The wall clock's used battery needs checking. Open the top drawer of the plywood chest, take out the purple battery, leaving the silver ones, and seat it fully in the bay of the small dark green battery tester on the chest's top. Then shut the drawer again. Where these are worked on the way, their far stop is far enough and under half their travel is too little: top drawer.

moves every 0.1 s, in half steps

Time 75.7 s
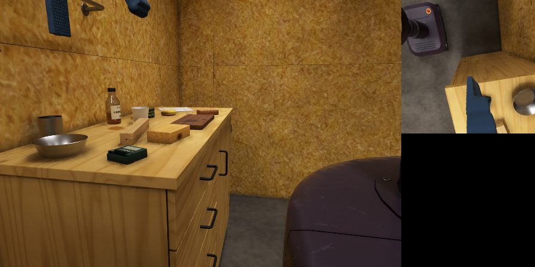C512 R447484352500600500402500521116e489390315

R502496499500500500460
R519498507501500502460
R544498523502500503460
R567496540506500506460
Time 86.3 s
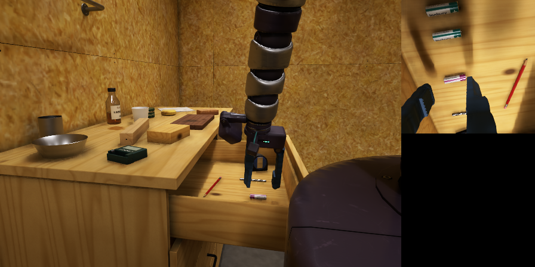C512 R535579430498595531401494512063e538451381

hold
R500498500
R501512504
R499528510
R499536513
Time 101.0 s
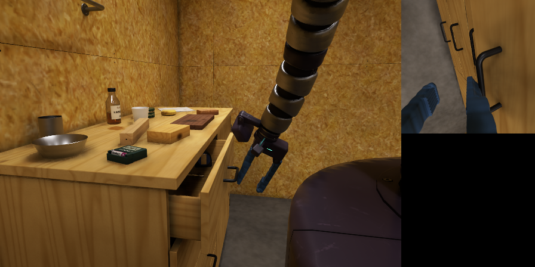C512 R528586451468589533410460519054e553469388

R422492513
R442492510
R457492507
R468492507
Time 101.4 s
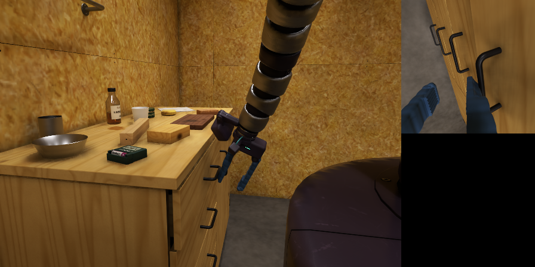C512 R515586453467589533410460519054e543469390

R474494505
R484494501
hold
hold
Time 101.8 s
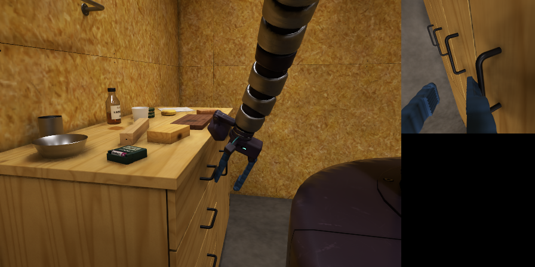C512 R513586453467588533410460519054e542470390

R489492502
R493490500501498502540
R509470489501500502540
R531446475502500499540
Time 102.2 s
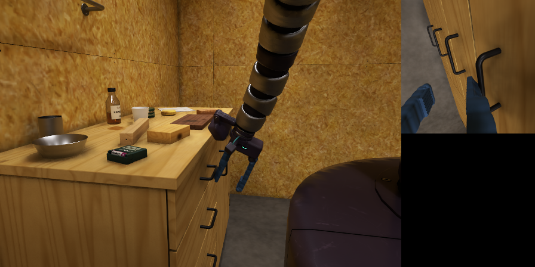C512 R513584453467588533411459519071e543468389

R553430465500498500529
R563430465
R557440470
R539458479
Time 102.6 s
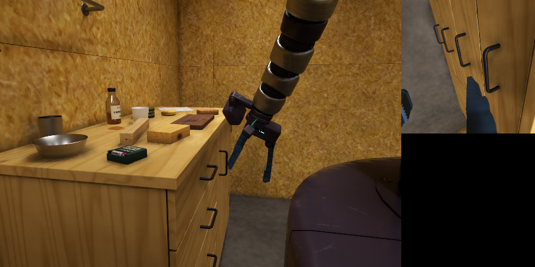C512 R523571446467588534411459518100e556454383

R519478490
R507490496
hold
R501496497
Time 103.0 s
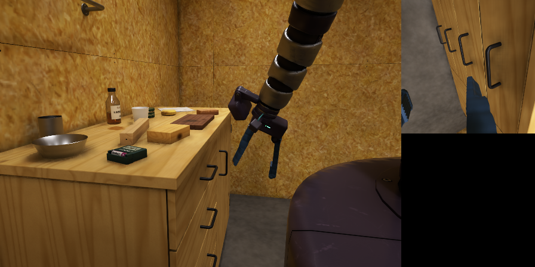C512 R527568444467588533410459518100e558451382

R501496497500500500500
hold
hold
hold
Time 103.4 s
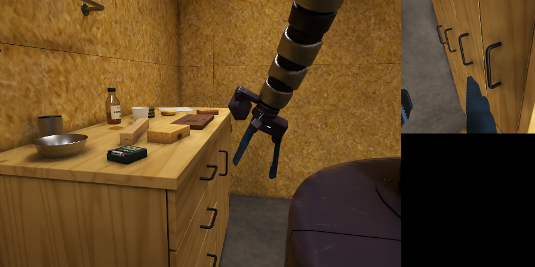C512 R527568444467588533410459518100e558451382

hold
hold
hold
hold
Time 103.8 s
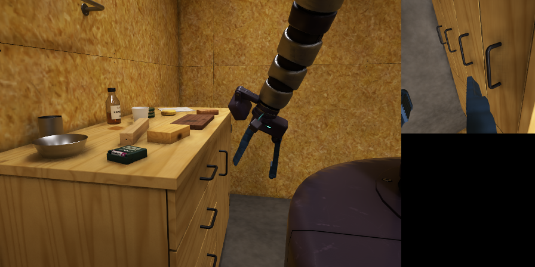C512 R527568444467588533410459518100e558451382

done
